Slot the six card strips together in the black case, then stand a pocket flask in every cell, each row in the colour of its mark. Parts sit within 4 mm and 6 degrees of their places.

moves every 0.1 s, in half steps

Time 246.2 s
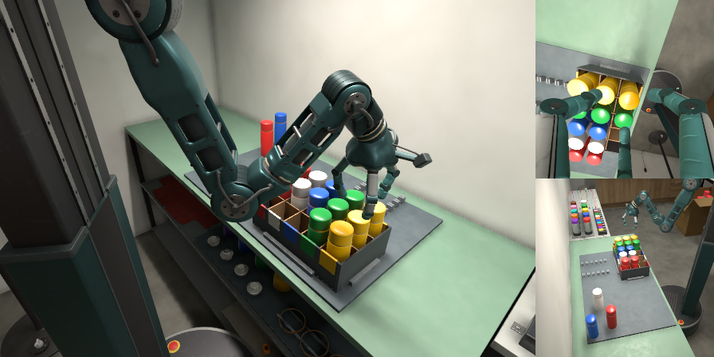C531 R550590378504600501406505466075t500454652i540523652m460523652e484579373

B500500435
B500500444
R499500502 B500500454
B500500465
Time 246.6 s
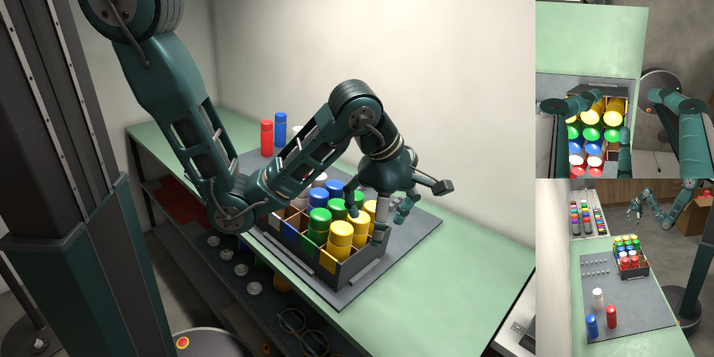C531 R550590361505600501402505481075t500454652i540523652m460523652e484579364

B500500477
R501500503
R500500504 B495500498
B484500501
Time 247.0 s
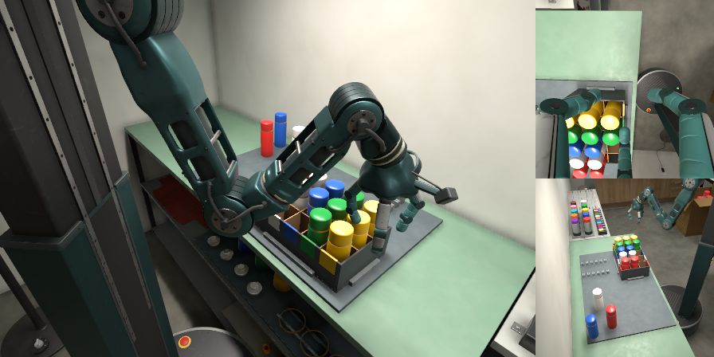C531 R549590358504600501401504484075t500454652i540523652m460523652e483579363

R497498501 B470500500
R491494500501500498500 B458500500
B449500500
R493496501 B441500500
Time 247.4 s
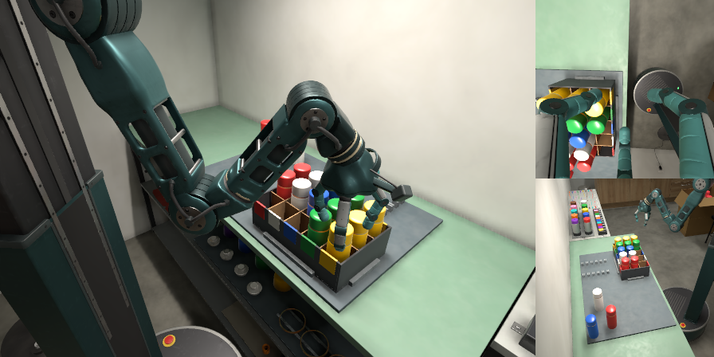C531 R531590360505600501401505484075t500454652i540523652m460523652e468579364

B435500499
B431500499
B431500499
B433500499
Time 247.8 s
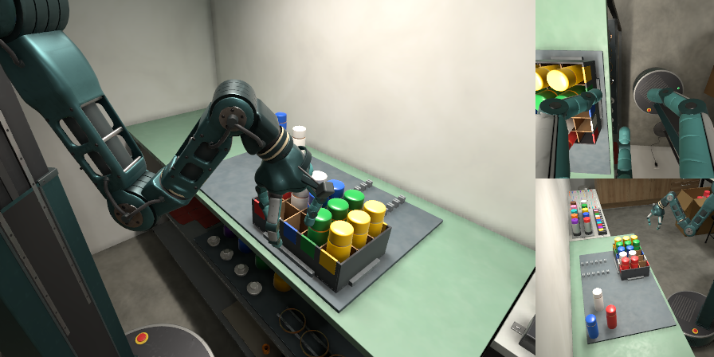C531 R503590362505600501401505484075t500454652i540523652m460523652e440579367

B438500499
B445500499
B454500499
B465500499
